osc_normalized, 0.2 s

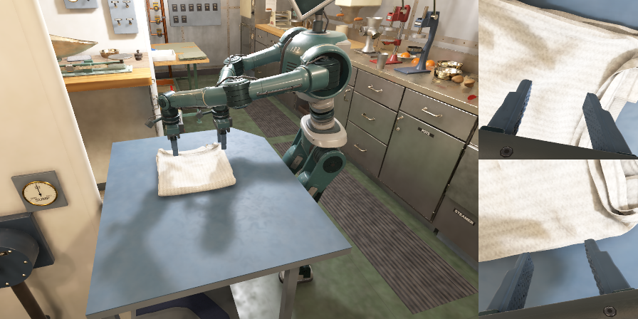R 410 113 903, -1 0 -100, 24 -97 0, 56. L 601 159 904, 0 0 -100, 24 -97 0, 56. Base. Camera 382 1208 1490, -4 -85 -52, -100 4 0

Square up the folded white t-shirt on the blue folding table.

[0.000, 0.000, 0.000, 0.000, 0.000, 0.000, -0.02, 0.000, 0.000, 0.000, 0.000, 0.000, 0.000, -0.02, -0.040, 0.188, 0.000]
